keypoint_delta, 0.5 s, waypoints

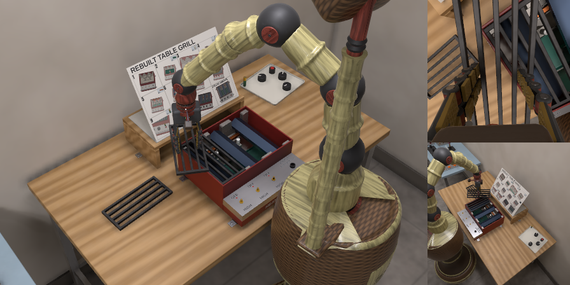R -96 1285 1294, 0 100 0, 99 0 17, 59. Base. Camera 1503, 0 70 71, 100 0 0

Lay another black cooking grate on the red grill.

R639521567524501473481499528 B500500500
